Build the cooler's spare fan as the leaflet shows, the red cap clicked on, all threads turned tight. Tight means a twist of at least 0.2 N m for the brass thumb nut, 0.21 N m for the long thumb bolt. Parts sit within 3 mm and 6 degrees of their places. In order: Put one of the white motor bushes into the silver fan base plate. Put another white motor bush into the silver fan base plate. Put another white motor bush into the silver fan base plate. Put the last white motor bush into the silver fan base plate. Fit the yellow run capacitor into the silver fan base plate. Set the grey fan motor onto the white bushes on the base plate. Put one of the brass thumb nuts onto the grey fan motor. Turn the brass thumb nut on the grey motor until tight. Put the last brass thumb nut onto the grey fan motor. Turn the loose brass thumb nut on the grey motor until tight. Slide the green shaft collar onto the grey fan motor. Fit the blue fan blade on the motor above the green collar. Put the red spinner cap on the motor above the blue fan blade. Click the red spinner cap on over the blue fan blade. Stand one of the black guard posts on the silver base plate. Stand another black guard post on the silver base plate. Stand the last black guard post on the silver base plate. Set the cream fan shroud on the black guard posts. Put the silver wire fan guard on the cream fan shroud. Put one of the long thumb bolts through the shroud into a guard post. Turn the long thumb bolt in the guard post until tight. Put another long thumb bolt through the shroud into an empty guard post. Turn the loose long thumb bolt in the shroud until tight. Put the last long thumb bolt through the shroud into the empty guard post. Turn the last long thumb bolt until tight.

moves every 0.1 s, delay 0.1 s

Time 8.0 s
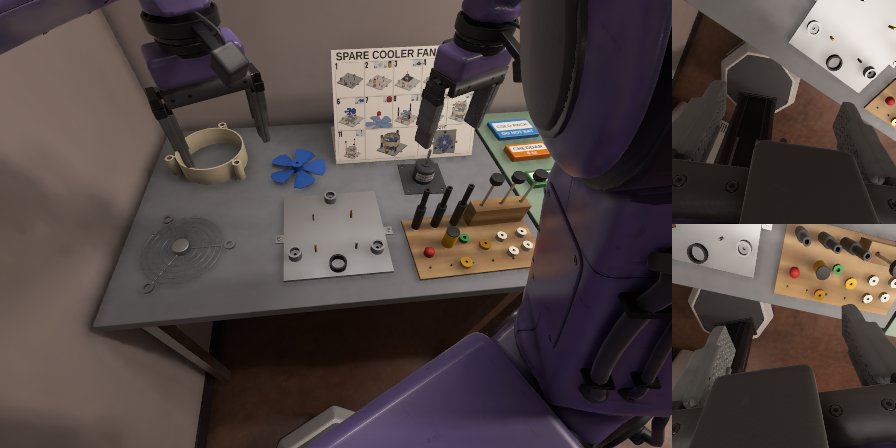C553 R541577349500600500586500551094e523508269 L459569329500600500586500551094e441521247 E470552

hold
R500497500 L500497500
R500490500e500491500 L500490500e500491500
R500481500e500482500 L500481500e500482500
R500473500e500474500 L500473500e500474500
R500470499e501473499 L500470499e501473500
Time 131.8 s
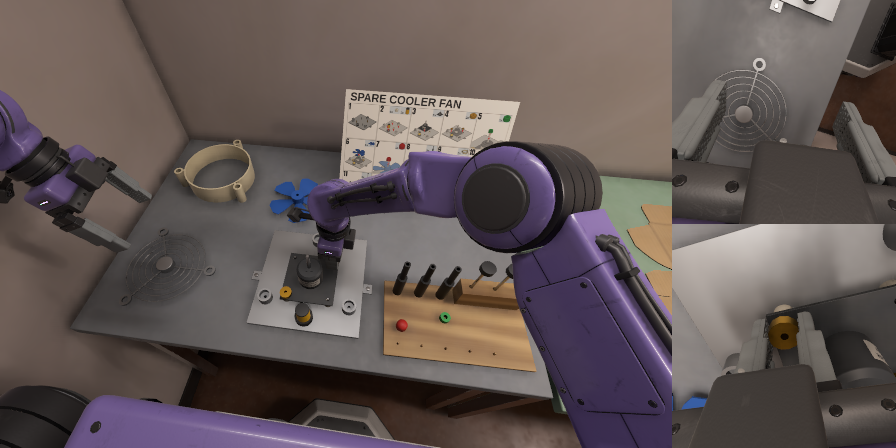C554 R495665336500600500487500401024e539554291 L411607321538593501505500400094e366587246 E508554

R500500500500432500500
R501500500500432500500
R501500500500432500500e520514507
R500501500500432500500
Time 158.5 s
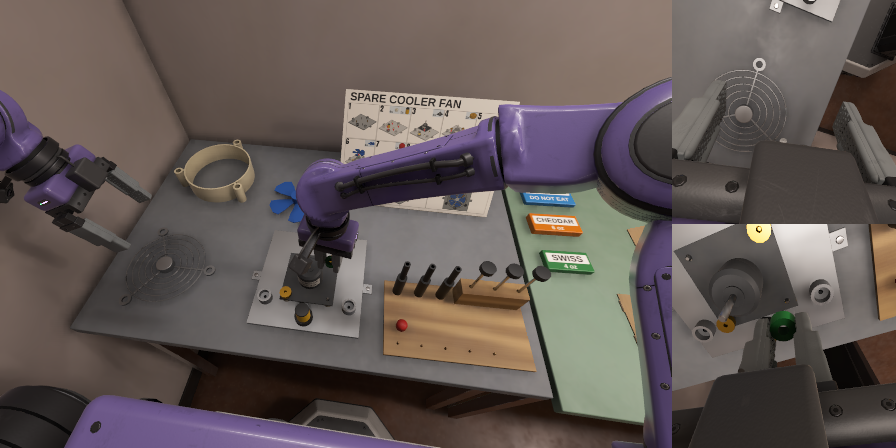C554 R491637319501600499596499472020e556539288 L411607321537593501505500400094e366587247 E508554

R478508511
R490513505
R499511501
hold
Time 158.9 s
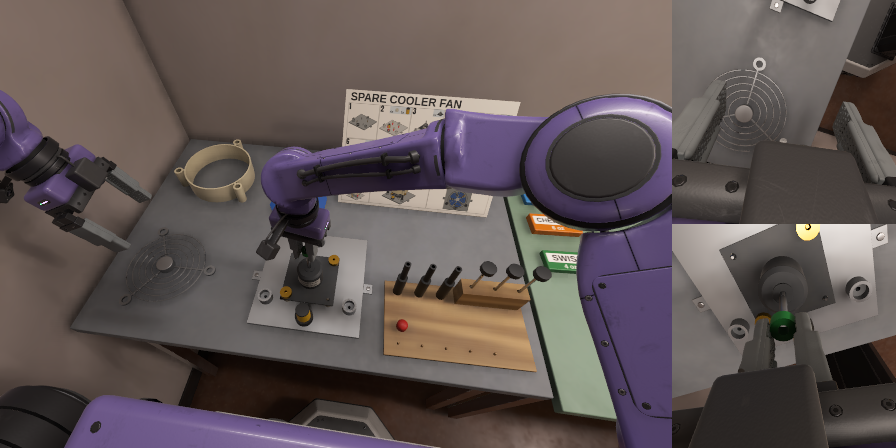C554 R481637324501600500596499472020e547544289 L411607321538593501505500400094e366587246 E508554

R502501500500501500500
hold
hold
R500500500
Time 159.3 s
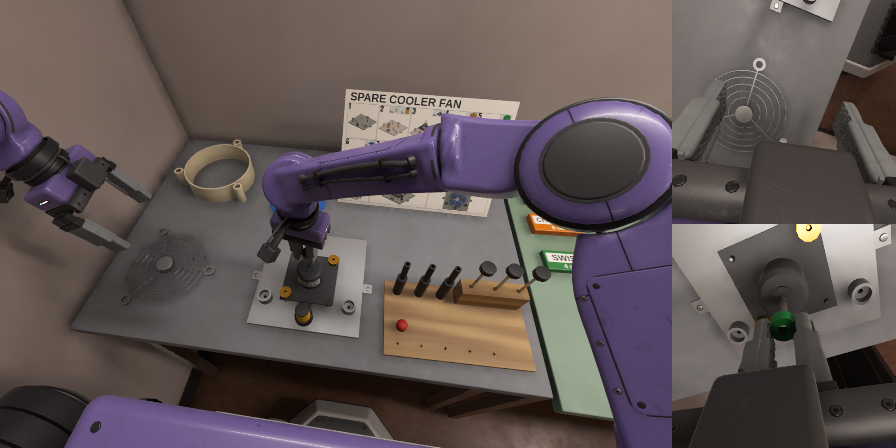C554 R481639324501600500596499471020e546545289 L411607321538593501505500400094e366587246 E508554

R500501500
R500502499
R501504499
R501505499
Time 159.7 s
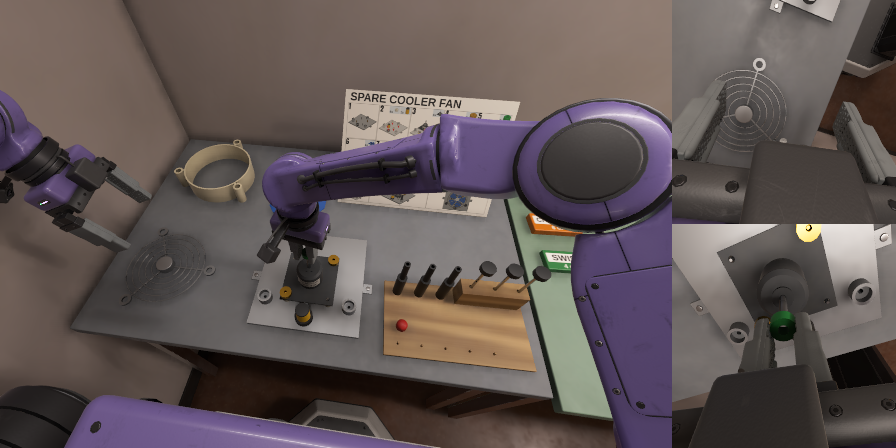C554 R481639324501600500596499471020e546545289 L411607321538593501505500400094e366587246 E508554

R500506500
R500506500
R500507500
R500507500
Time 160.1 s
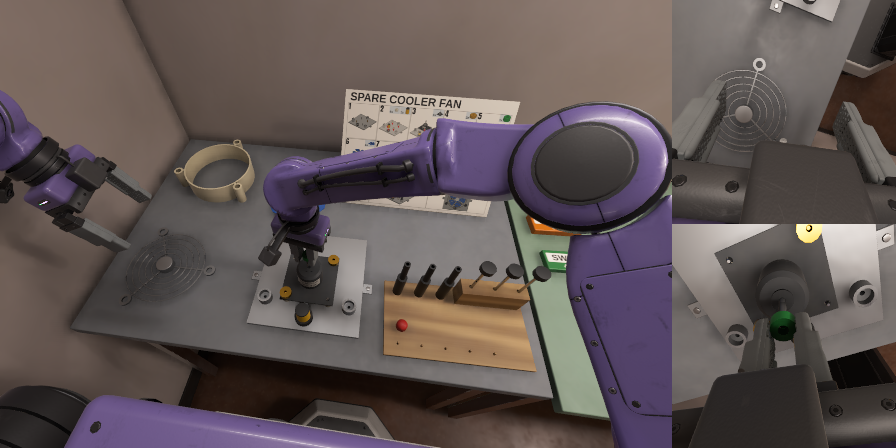C554 R481641324501600500596499471020e546546290 L411607321538593501505500400094e366587246 E508554

R500506500
R500506500
R501506500e502506503
R500507500e502507503
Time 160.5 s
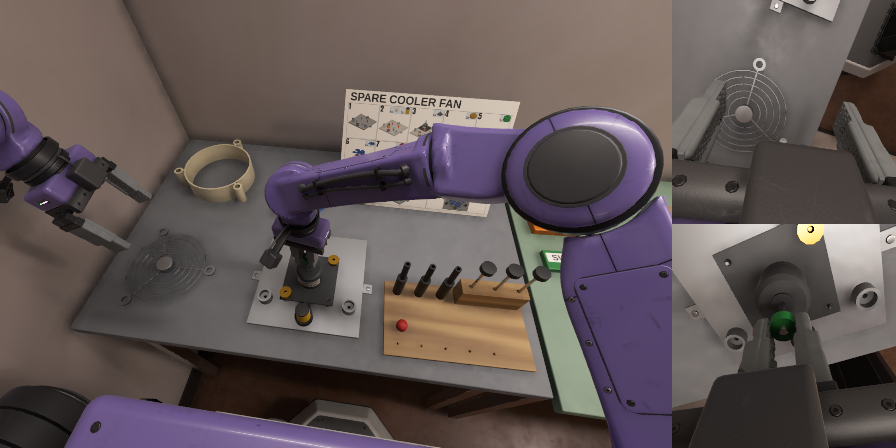C554 R481644324501600500596499471020e545547290 L411607321538593501505500400094e366587246 E508554

R500506500e501505502
R500506500
R500506500
R500506499
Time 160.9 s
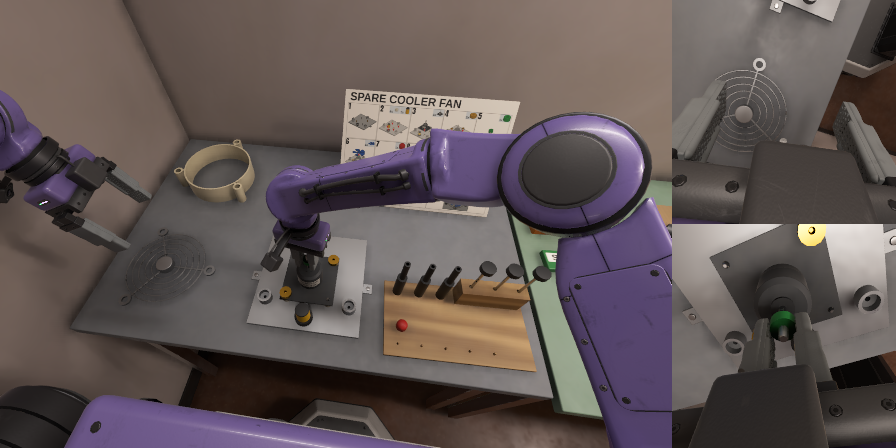C554 R481646324501600500596499471020e545549291 L411607321538593501505500400094e366587246 E508554

R500506500
R501507500
R501507500
R501507499
